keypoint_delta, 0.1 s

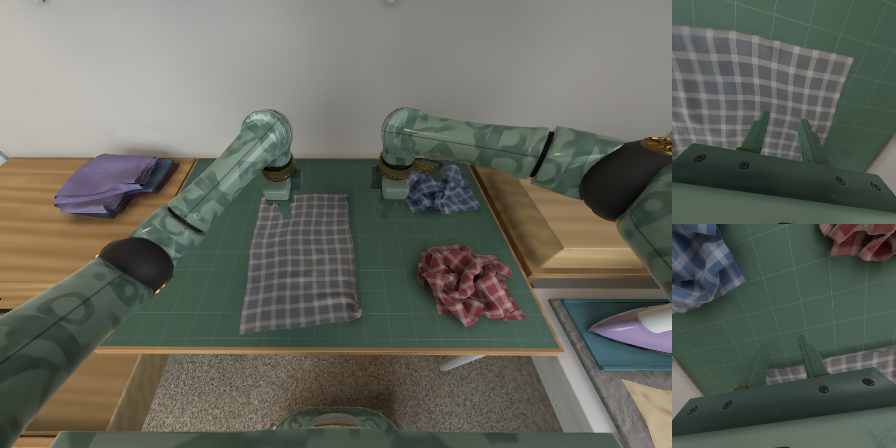R 118 448 410, 0 100 8, -3 8 -100, 40. L -116 451 411, 1 100 9, 2 -9 100, 40. Base. Head 0 52. Camera 1324, 0 78 62, 100 0 0

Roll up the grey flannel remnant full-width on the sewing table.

R499500503498500502501501502 L499500500498501499500501499 B500500500 E500500
